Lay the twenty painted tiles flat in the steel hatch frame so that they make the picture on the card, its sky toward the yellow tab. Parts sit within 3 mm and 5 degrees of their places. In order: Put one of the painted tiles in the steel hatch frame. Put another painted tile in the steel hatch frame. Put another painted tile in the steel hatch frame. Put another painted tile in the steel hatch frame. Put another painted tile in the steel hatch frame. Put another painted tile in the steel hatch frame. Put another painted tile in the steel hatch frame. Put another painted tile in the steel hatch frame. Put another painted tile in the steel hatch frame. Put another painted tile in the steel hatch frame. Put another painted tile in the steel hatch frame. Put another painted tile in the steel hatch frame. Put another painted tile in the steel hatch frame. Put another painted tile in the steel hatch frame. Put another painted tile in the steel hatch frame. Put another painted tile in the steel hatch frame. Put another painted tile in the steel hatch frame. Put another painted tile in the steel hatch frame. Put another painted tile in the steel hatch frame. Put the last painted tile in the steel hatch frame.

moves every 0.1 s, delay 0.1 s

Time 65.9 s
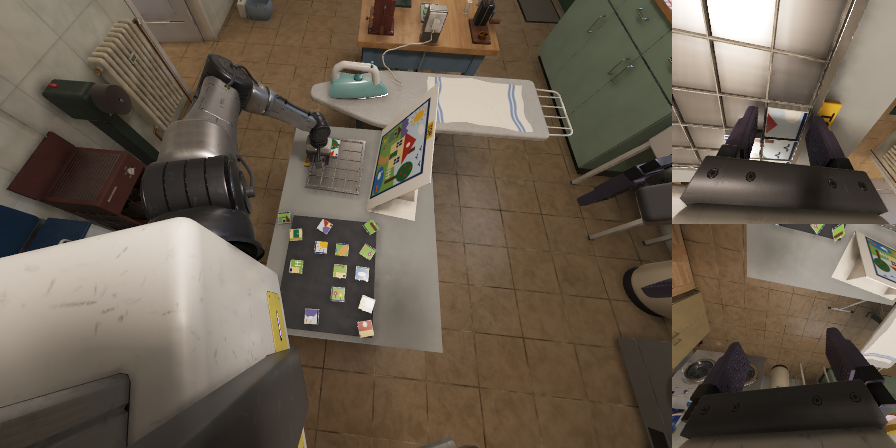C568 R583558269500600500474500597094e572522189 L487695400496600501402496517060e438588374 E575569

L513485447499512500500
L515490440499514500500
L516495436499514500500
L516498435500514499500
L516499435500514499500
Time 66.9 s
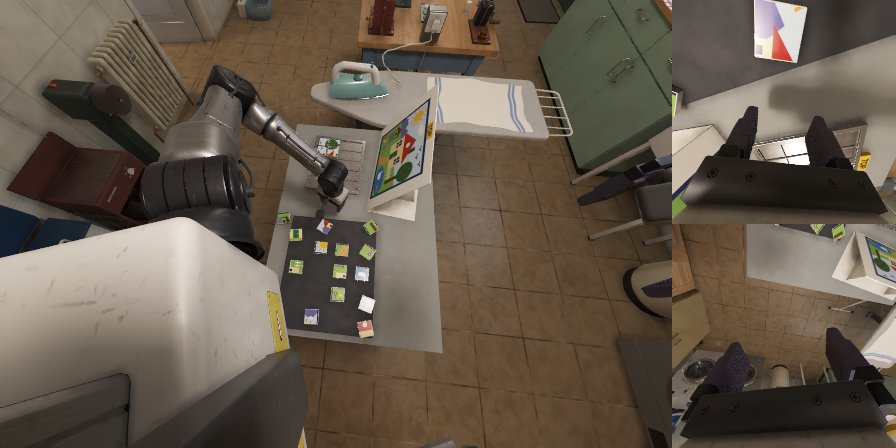C568 R583558269500600500474500597094e572522189 L502688339498600501420498560060e440604369 E575569

L516500435500514500500
L516500436499514500500
L516500436499514500500
L516501436499514500500e529544468
L517501435500514500500
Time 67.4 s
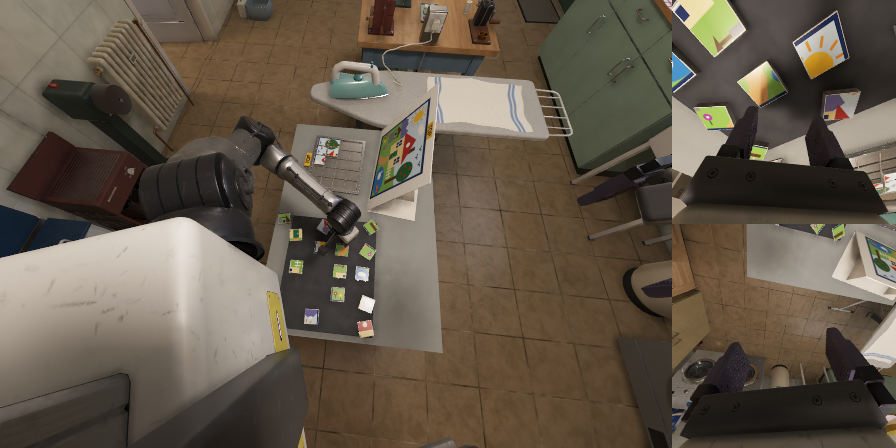C568 R583558269500600500474500597094e572522189 L511688306499600501438498578060e450629354 E575569

L517500436500514500500
L516501436499514500500
L516501436499514500500
L516501436499514499500
L517501436500514499500e538522453
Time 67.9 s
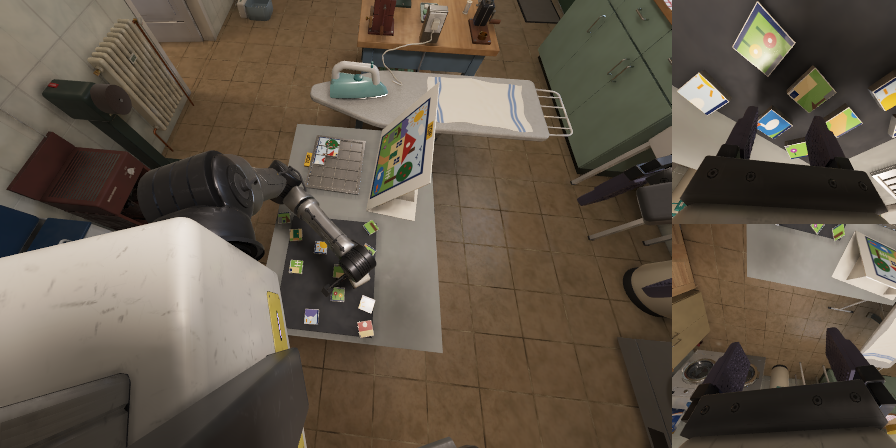C568 R583558269500600500474500597094e572522189 L519689274499600501459499591060e468646332 E575569

L516502436500513500500e538518452
L516502437499513500500e536514452
L513503447499512500500e529509458
L510504459499509500500e521505467
L506504476500505500500
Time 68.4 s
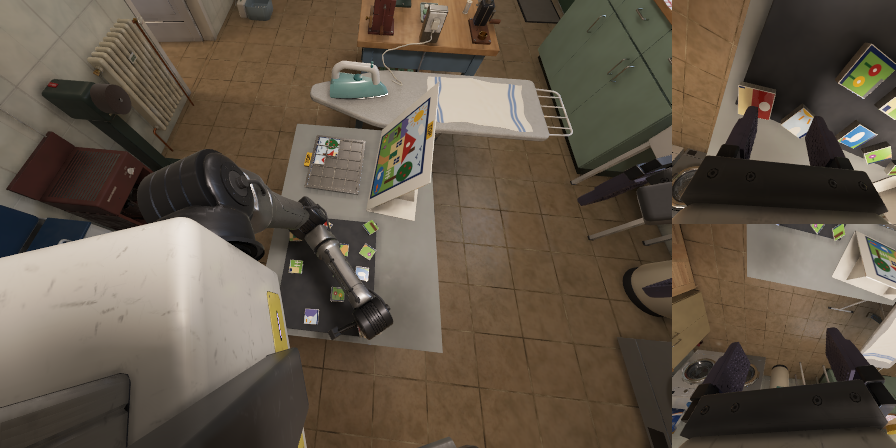C568 R583558269500600500474500597094e572522189 L527690243500600501481499598060e484653310 E575569

L503504488500503500500
L501504496
L500504499
L500503500
hold
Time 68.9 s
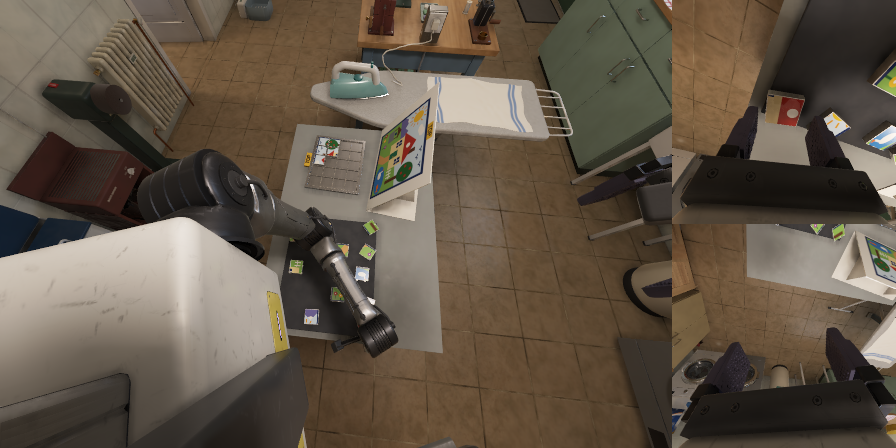C568 R583558269500600500474500597094e572522189 L528692238500600500484499599060e485653307 E575569

hold
hold
hold
L499506500
L499512499499499500500
L499515499
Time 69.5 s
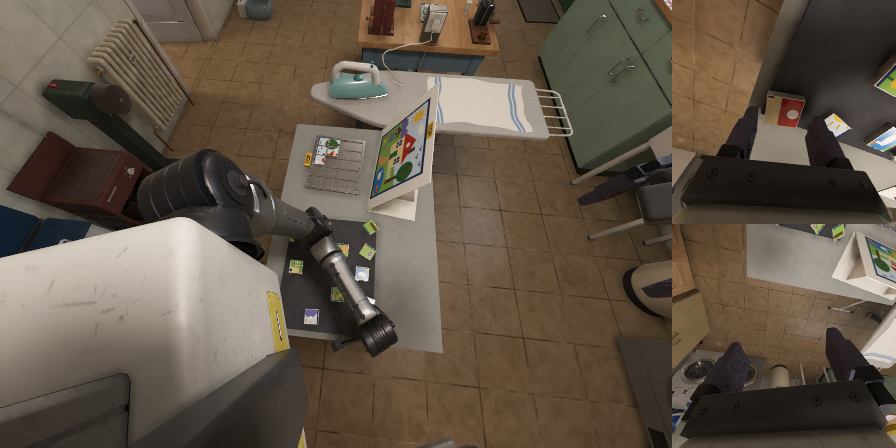C568 R583558269500600500474500597094e572522189 L528693238500600500484500599060e485653307 E575569

L499513500
L499509500
L500505500
L500502499
hold
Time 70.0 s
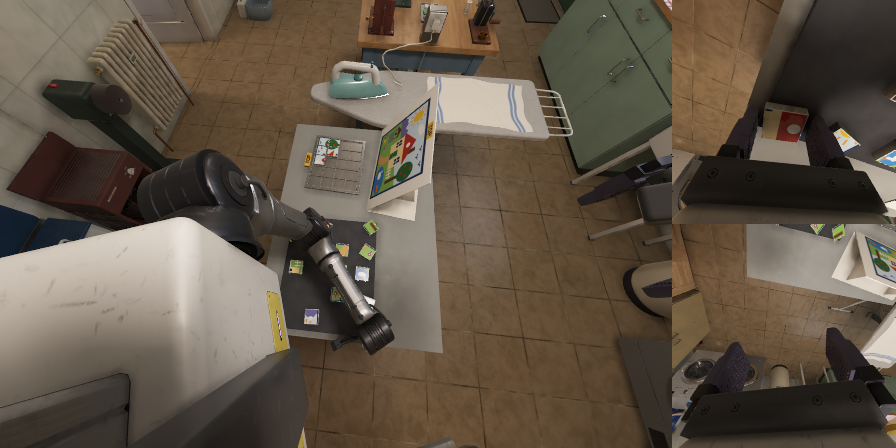C568 R583558269500600500474500597094e572522189 L528699238500600500484500599060e484654307 E575569

hold
hold
L500500500500500500476
hold
hold
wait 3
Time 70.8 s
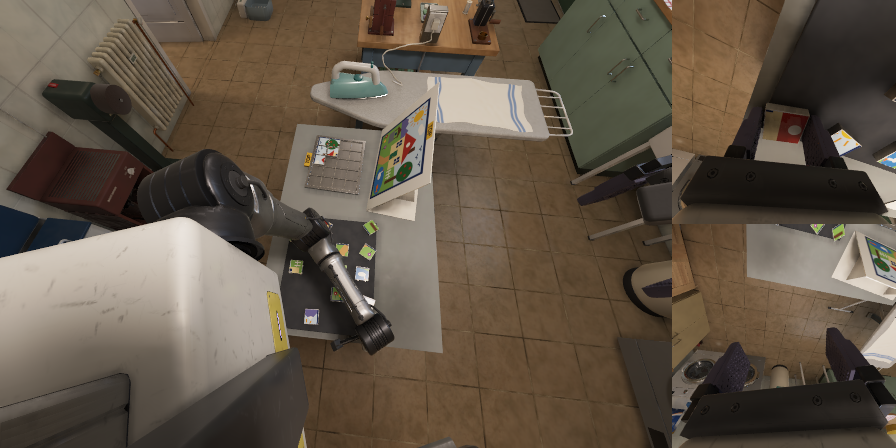C568 R583558269500600500474500597094e572522189 L528699238500600500484500599047e483654307 E575569

hold
hold
L500496503
L499488508501499499500
L497482521501496499500
L494481537501492500500
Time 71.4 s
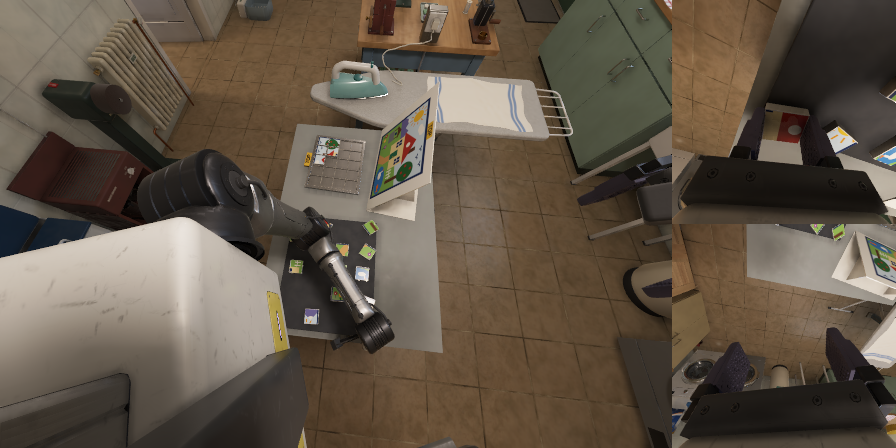C568 R583558269500600500474500597094e572522189 L527696240501600500483500598045e482653310 E575569

L491485552501488501500e481491540
L489490562502486501500e475486547
L488494568502485501500e470483549
L488497569502485501500e467479548
L488499569502485501500e468476546
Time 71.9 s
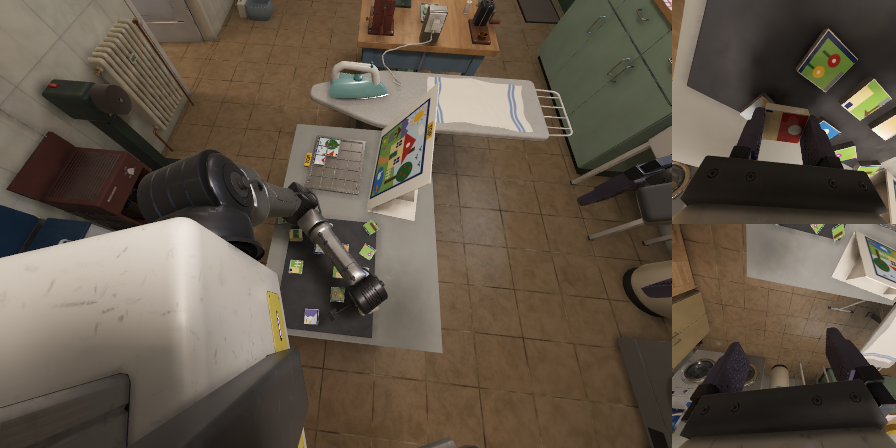C568 R583558269500600500474500597094e572522189 L523690265499600502463498593045e472648328 E575569

L488499569502485501500e468471544
L488499569502485501500e469469542
L488499568502485501500e471466539
L488500568502485501500e473463536
L488500568502485501500
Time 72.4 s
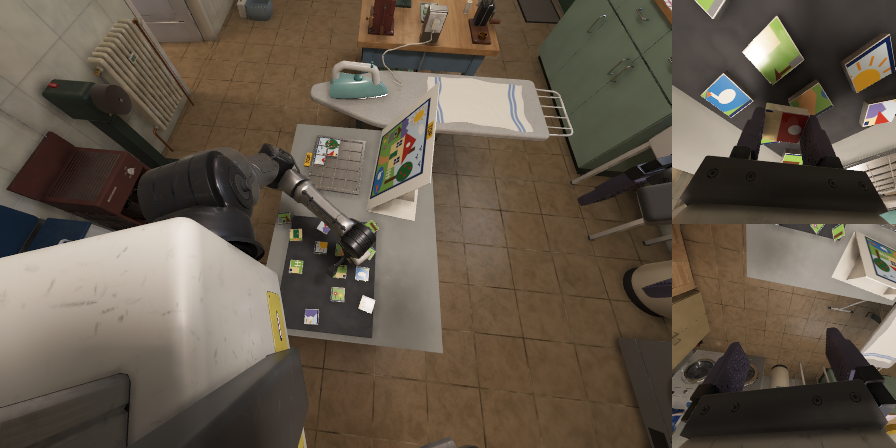C568 R583558269500600500474500597094e572522189 L516689304496600505438494578045e453629354 E575569

L488500569502485501500
L488500569502485502500
L488500569502485502500
L488501568501485501500
L487501568501485501500
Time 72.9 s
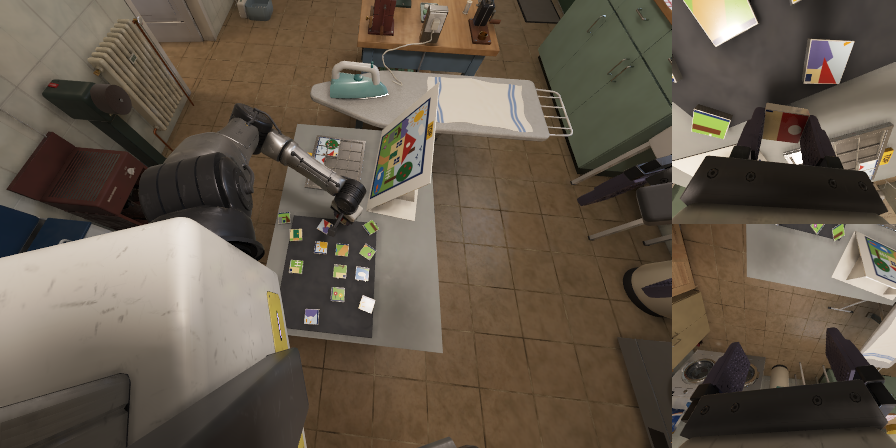C568 R583558269500600500474500597094e572522189 L510689339492600506420490559045e443610367 E575569

L487501568501485502500
L488500568501485502500
L488501568501485502500
L488502568501485502500
L488502568501485502500
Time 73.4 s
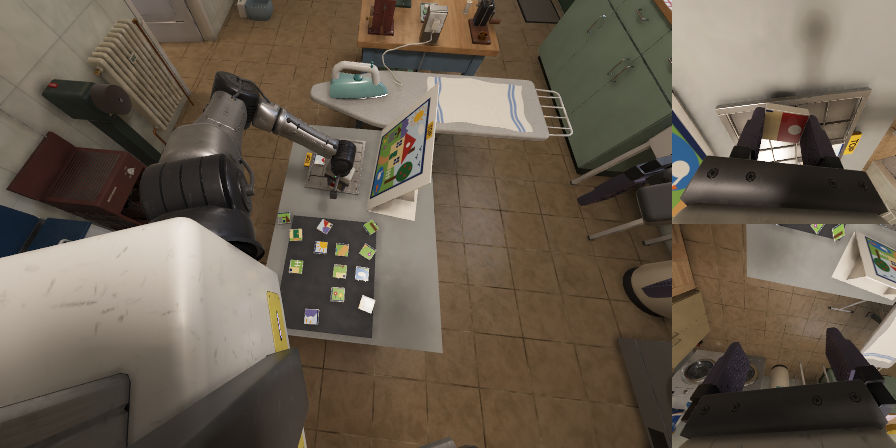C568 R583558269500600500474500597094e572522189 L504690371488599505408487538045e441599371 E575569

L489503561501486501500
L491504550501488501500
L494506534501492501500
L497505518501496501500
L499505507
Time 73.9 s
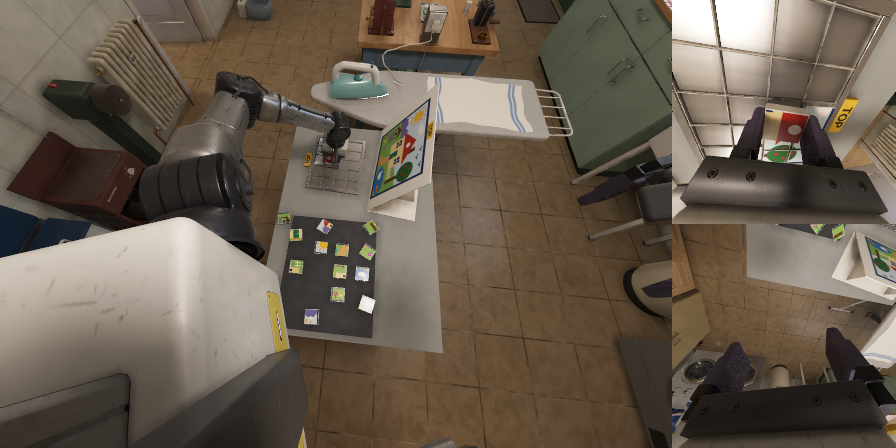C568 R583558269500600500474500597094e572522189 L499692400485599502402485515045e444601371 E575569

L499504502
L500503500
L500502500
hold
hold
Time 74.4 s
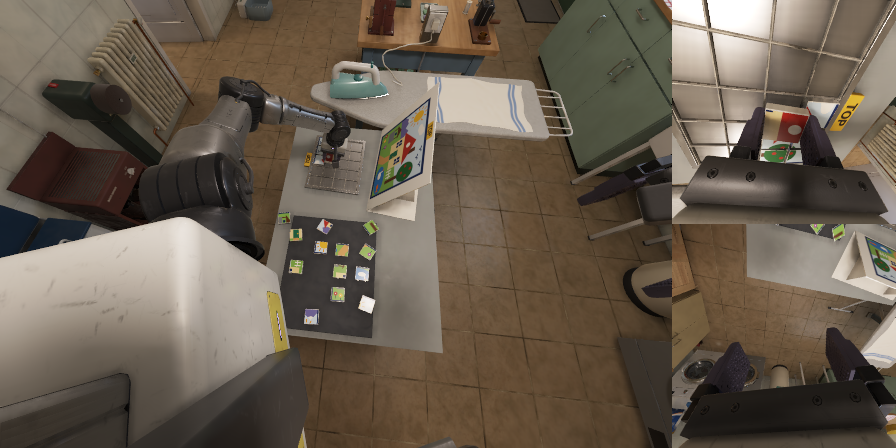C568 R583558269500600500474500597094e572522189 L498693401485599503402484515045e444602370 E575569

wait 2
L500504499499499500500
L501507498
L501509498
L500509500
L499507501
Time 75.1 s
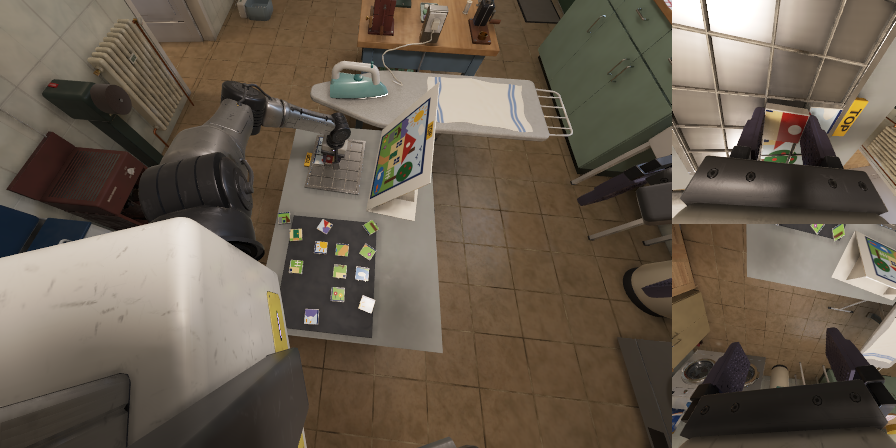C568 R583558269500600500474500597094e572522189 L499696400485599502402484514045e445605369 E575569

L499505500
L499503500
L500503500
hold
hold
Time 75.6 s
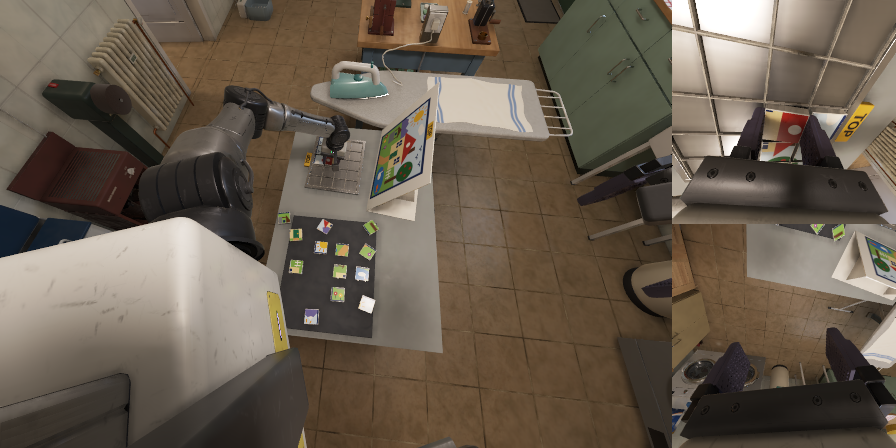C568 R583558269500600500474500597094e572522189 L498698401485599502402485514045e446606369 E575569

L500501500500500500515
hold
hold
hold
hold
hold
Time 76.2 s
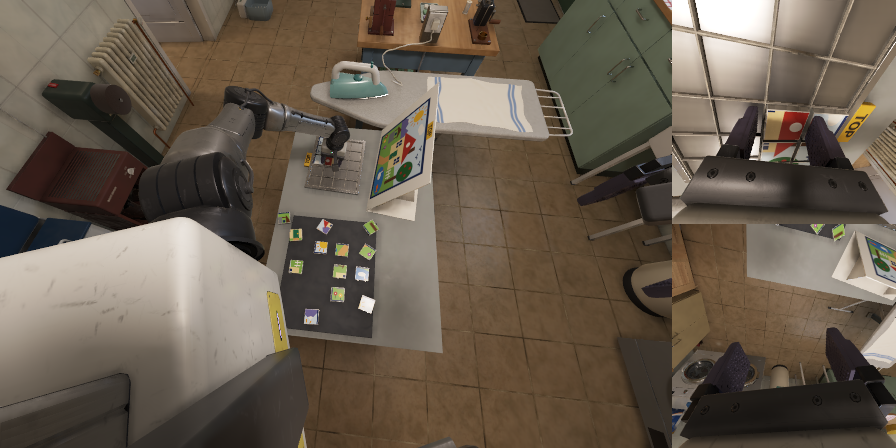C568 R583558269500600500474500597094e572522189 L498699401485599502402485514060e446607369 E575569

L501495497500501500500
L501487493500502500500
L504481483500506500500
L507480468499512499500
L511483451499518498500
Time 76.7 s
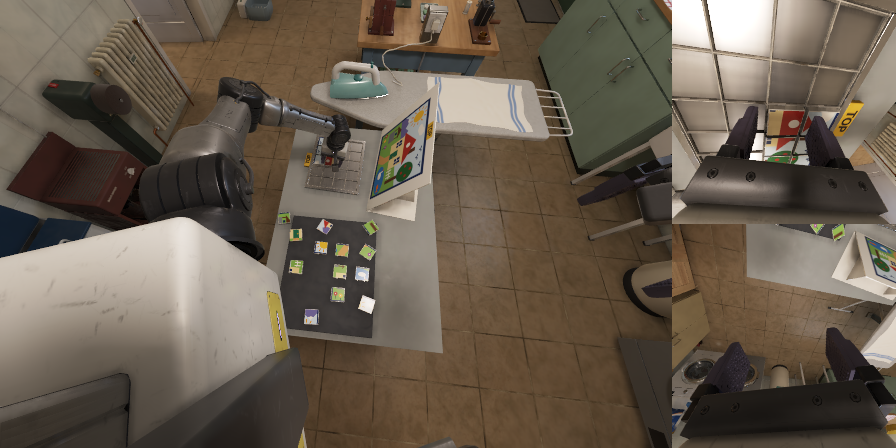C568 R583558269500600500474500597094e572522189 L500692394485599503404485523060e443600371 E575569

L513489440499522498500
L514494435499523498500
L515497433499523498500e503507498
L514498433498524499500e506515495
L515499434498524499500
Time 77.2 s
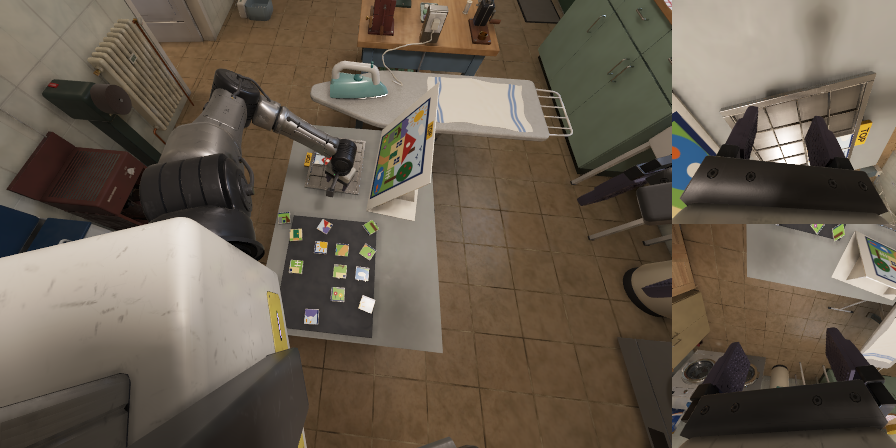C568 R583558269500600500474500597094e572522189 L507688361491599507420488559060e442601371 E575569

L514499434498523499500
L515500433498523498500
L515500434498523498500
L515500434498524499500
L514500434498524499500
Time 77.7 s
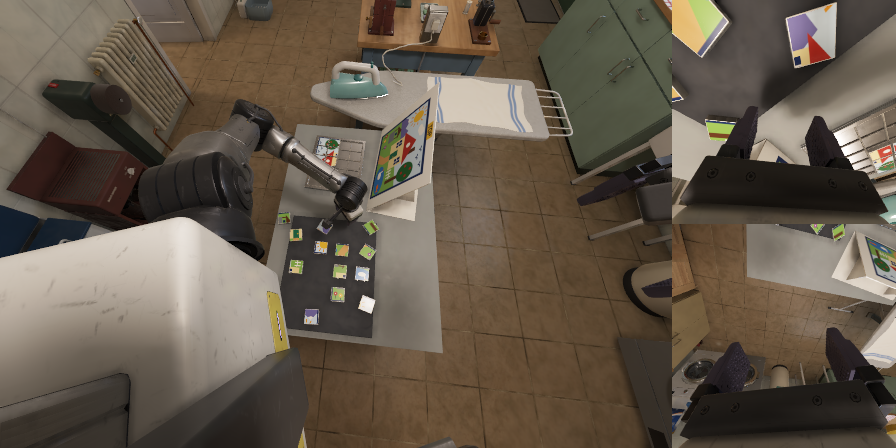C568 R583558269500600500474500597094e572522189 L514688327496600507451492587060e449617363 E575569

L514500434498523499500
L514501434498523499500
L515501433498523500500
L514501433498524500500
L514501433497524500500e537528465
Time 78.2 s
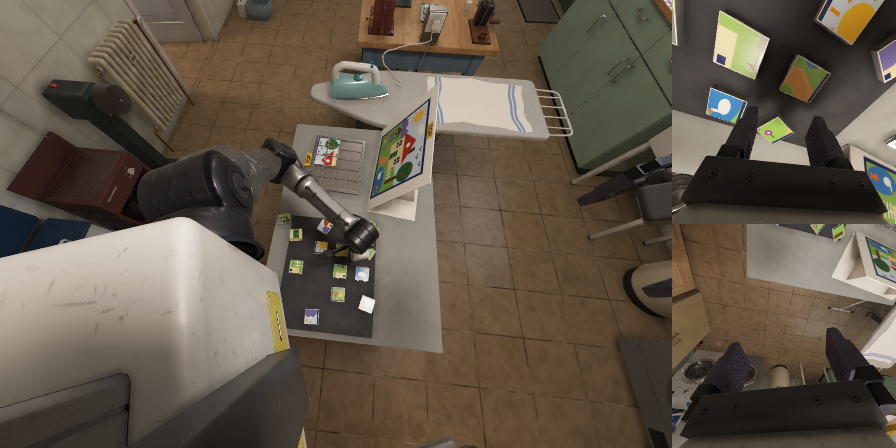C568 R583558269500600500474500597094e572522189 L522689293499600504491496600060e463636347 E575569

L514502434497523500500e538524463
L514502434498523500500e539522460
L512503439498521500500
L510504449498518500500
L507505466499512500500
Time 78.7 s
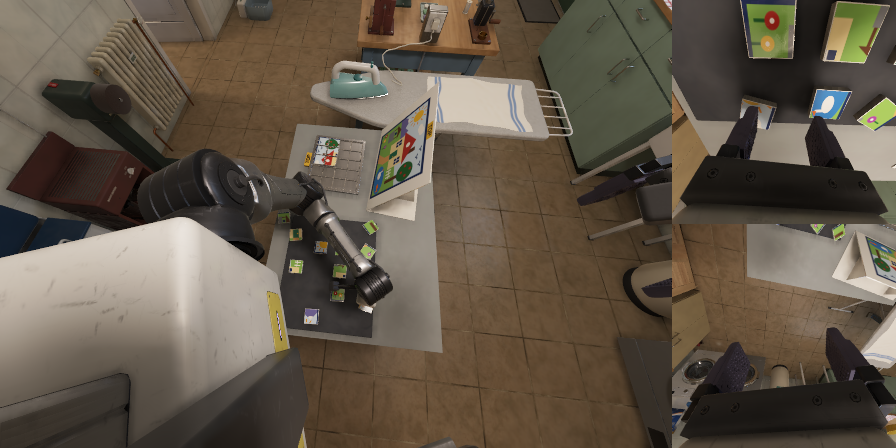C568 R583558269500600500474500597094e572522189 L528690262500600501529499596060e481646328 E575569

L504504482499507500500
L501504493
L500504499
hold
L500502499
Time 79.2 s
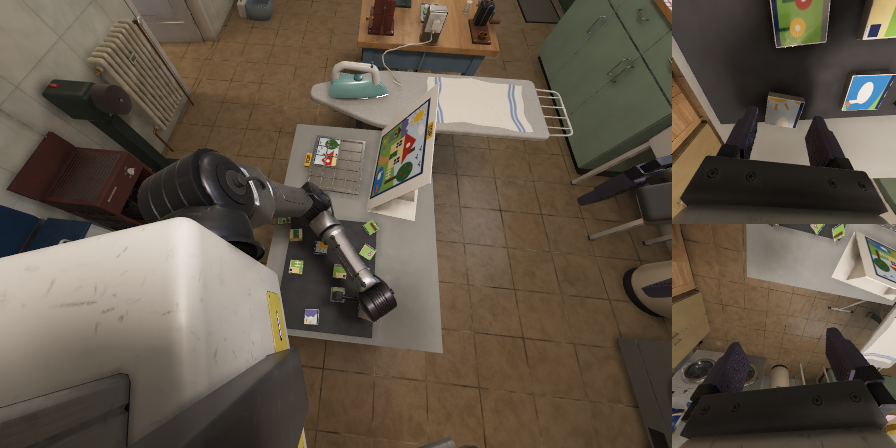C568 R583558269500600500474500597094e572522189 L529692257500600500535500594060e484647324 E575569

L500501500
hold
hold
hold
L500506500
L500512500
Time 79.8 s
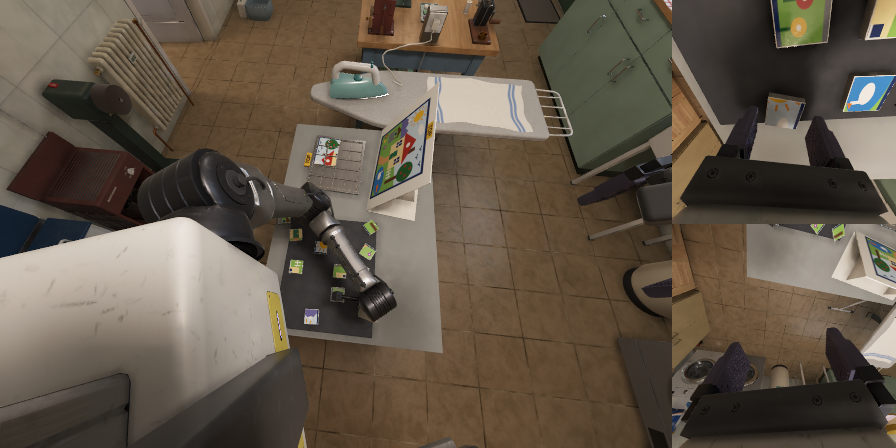C568 R583558269500600500474500597094e572522189 L529693257500600500535500594060e484647324 E575569

L500515500
L500513500
L500509500
L500505500
hold
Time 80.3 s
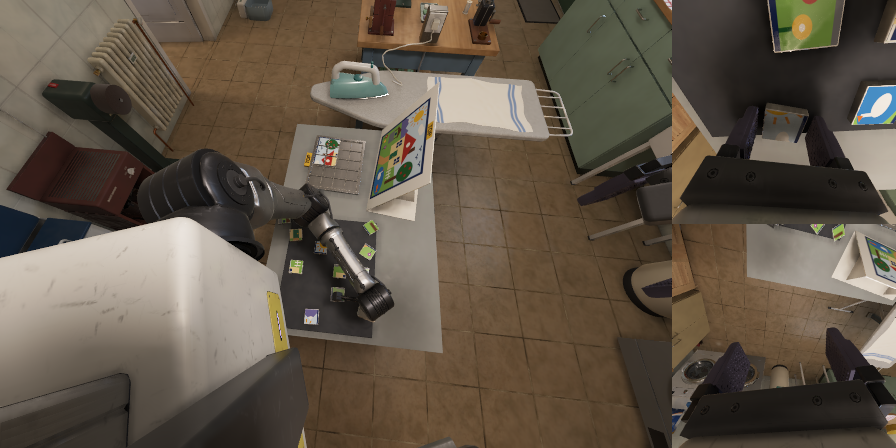C568 R583558269500600500474500597094e572522189 L529699257500600500535500594060e482648324 E575569

hold
hold
L500500500500500501476
hold
hold
hold
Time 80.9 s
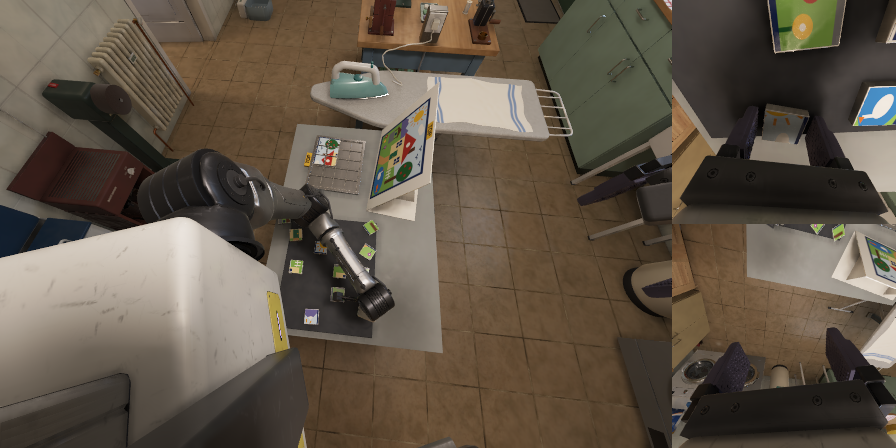C568 R583558269500600500474500597094e572522189 L529699257499600500535500594060e483648323 E575569

hold
hold
hold
hold
L499496502
L498488506500499500500
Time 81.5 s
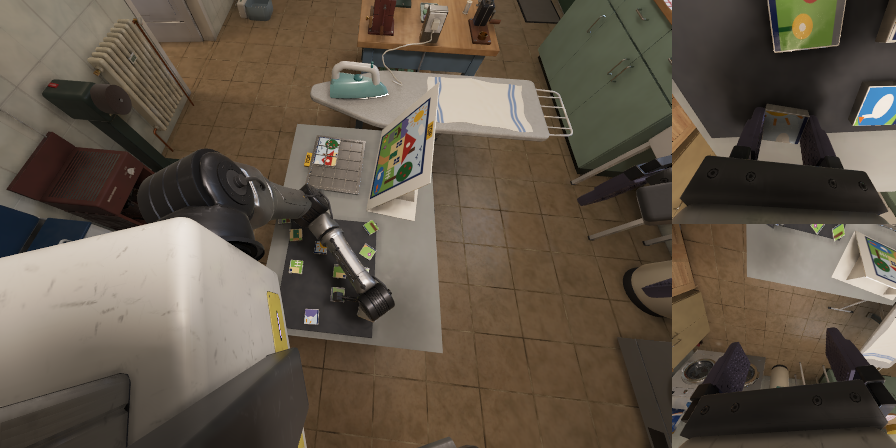C568 R583558269500600500474500597094e572522189 L529699257499600500535500594045e482648324 E575569

L495482517500494500500
L490481532501487500500
L484485547501482500500
L480489556501479500500e464481541
L479494561501477500500e461476543
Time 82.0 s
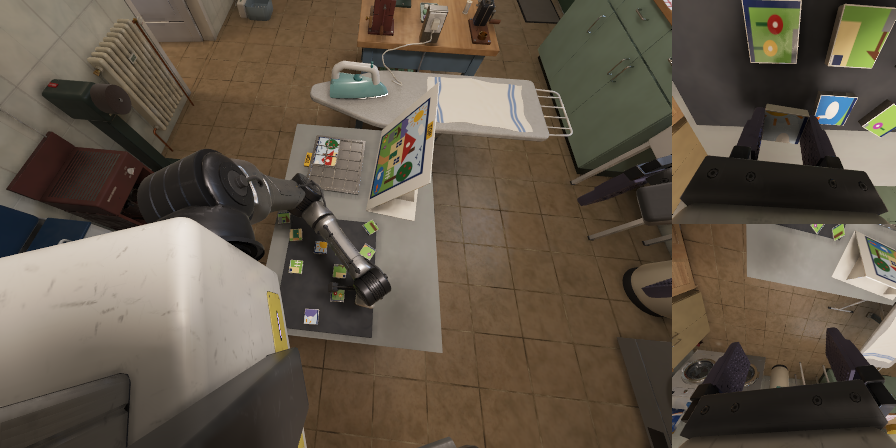C568 R583558269500600500474500597094e572522189 L525691272500600500516500599045e471643337 E575569

L479497562500476500500
L479499561500476501500
L479499562501477501500
L480499562501477500500
L479499562501477500500
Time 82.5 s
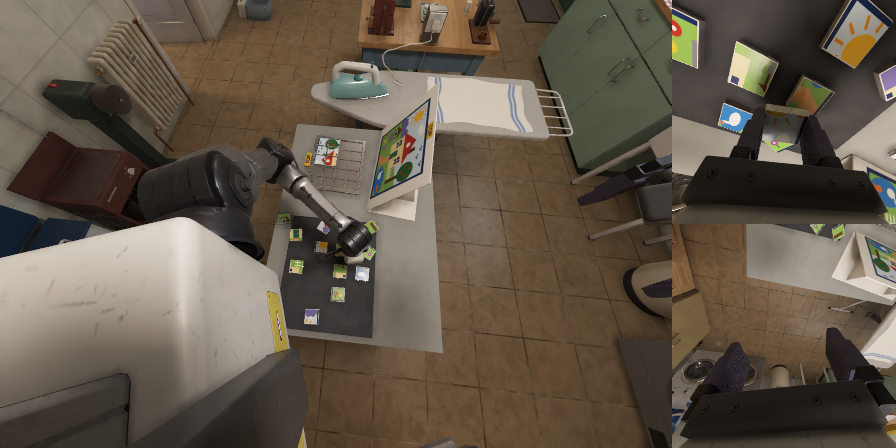C568 R583558269500600500474500597094e572522189 L514689303499600501475499597045e451626356 E575569

L478500562501476500500
L479500562501476500500
L479500562500477500500e481451524
L479500562500477500500e487450522
L479500562500477500500
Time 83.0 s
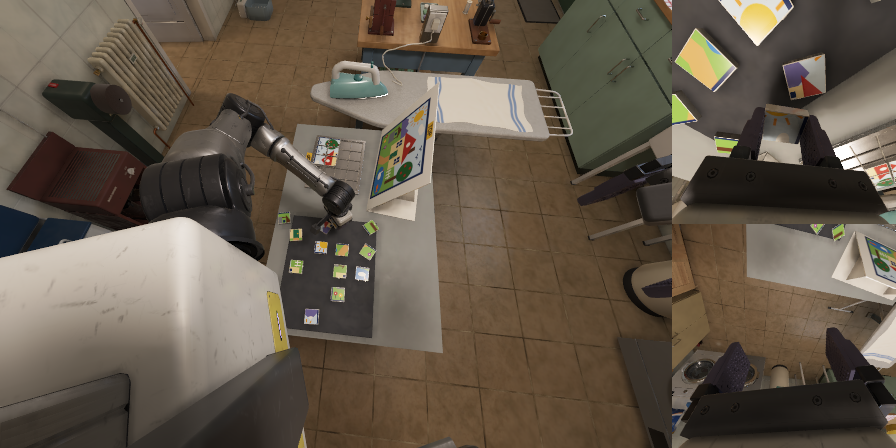C568 R583558269500600500474500597094e572522189 L504689332498600501441498581045e440608367 E575569

L479501561501476501500
L479501561501477501500
L480502561500477501500
L479502562500477500500
L479502562500476500500
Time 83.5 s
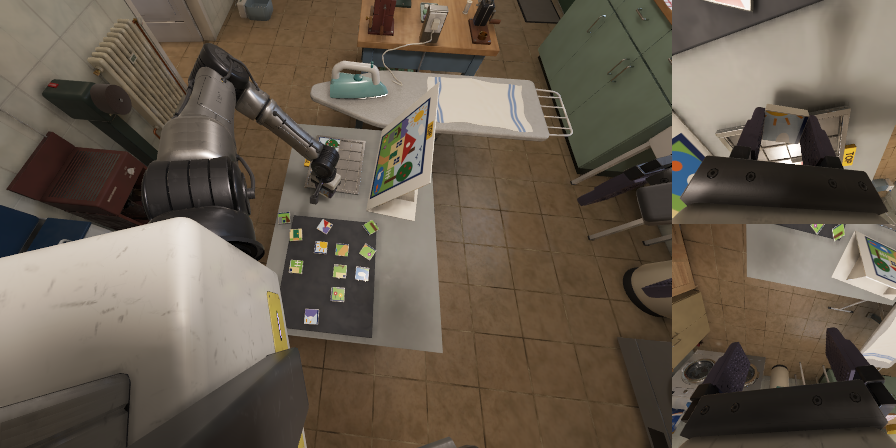C568 R583558269500600500474500597094e572522189 L492690366497600500411497546045e438584375 E575569

L481503556501479500500
L485506546501483501500
L489507530501488501500
L494507516500493500500
L497506506500497500500
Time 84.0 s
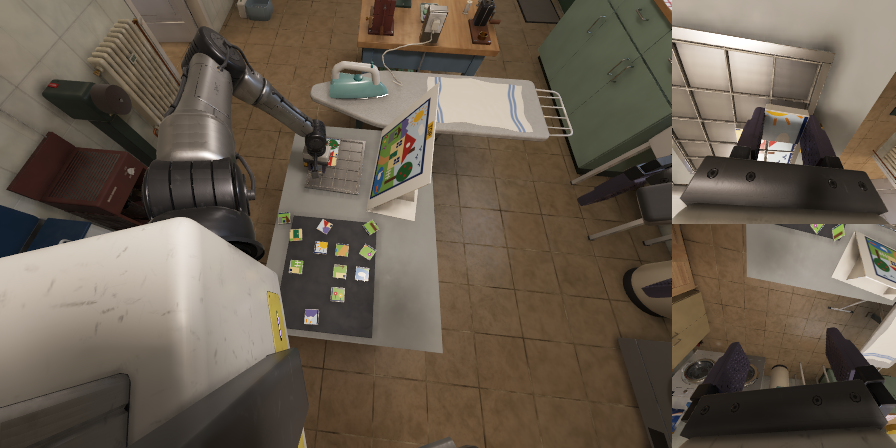C568 R583558269500600500474500597094e572522189 L484692389497600500401497516045e438582375 E575569

L499505501
L500503499
L500501500
hold
hold
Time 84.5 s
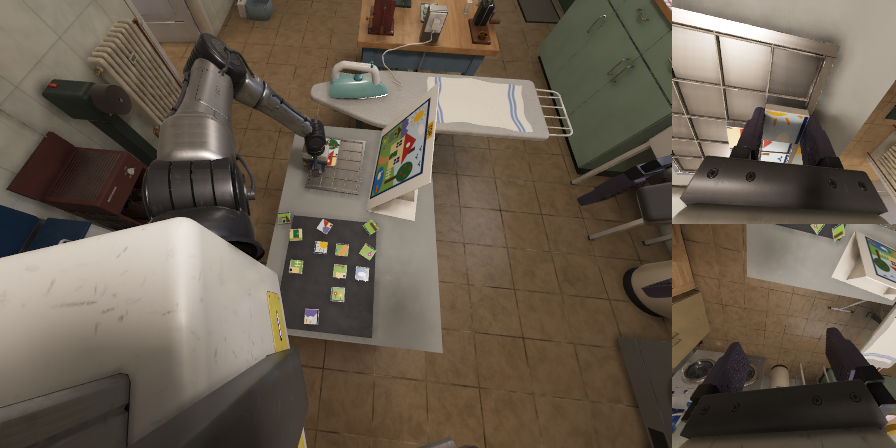C568 R583558269500600500474500597094e572522189 L484694390496600500401496515045e437584375 E575569

L500500500
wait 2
L500504500
L500508500
L500510499
L501509499501500500500
L500507500
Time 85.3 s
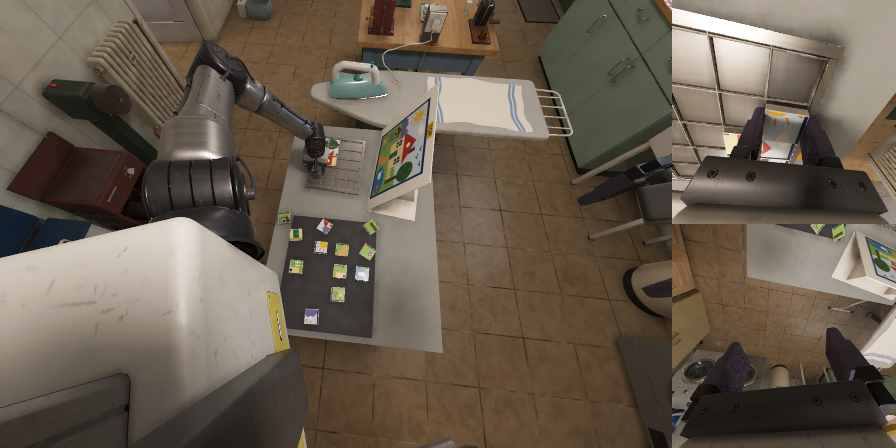C568 R583558269500600500474500597094e572522189 L484697390496600500401496515045e437587374 E575569

L500505500
L500504500
hold
L500501500
hold
hold
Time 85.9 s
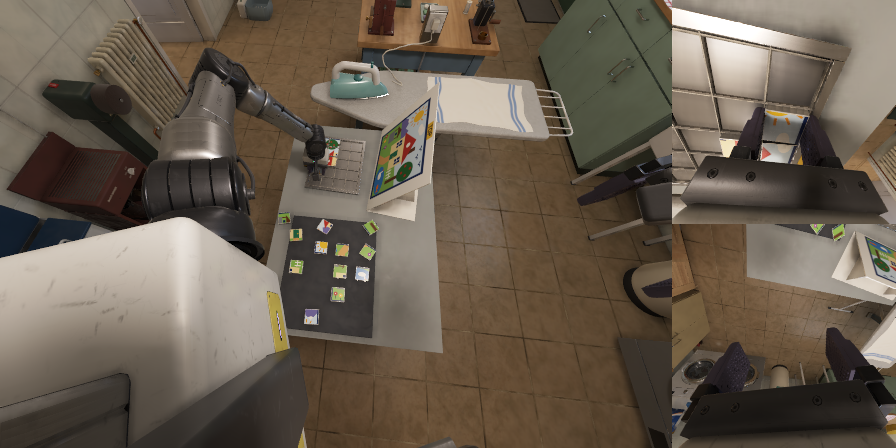C568 R583558269500600500474500597094e572522189 L484699390496600501401496515045e437590373 E575569

L500501500500500500515
hold
hold
hold
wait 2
L500496498
